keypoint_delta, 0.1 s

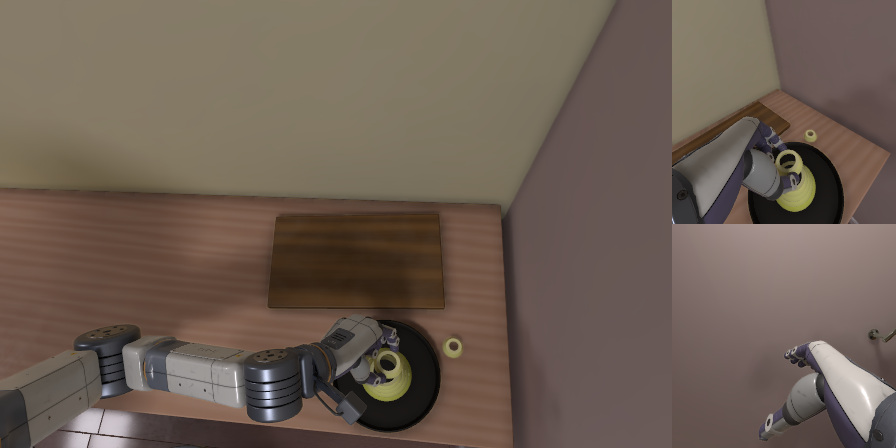R -118 374 -444, 66 8 75, 75 -8 -66, 96, tips 15 -12 123, 21 106 124, 4 106 125, -13 107 122, -28 104 102. L -3 757 104, 41 89 -20, -46 1 -89, 21, tips 16 -22 124, 15 -72 125, 6 -44 67, -10 -41 59, -22 -40 54. Camera 858, -10 91 41, 99 11 0

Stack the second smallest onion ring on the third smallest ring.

R500500501501500499501500498 L495502494506500512493500485t501494499i501505499m500500501r500501501l500500500
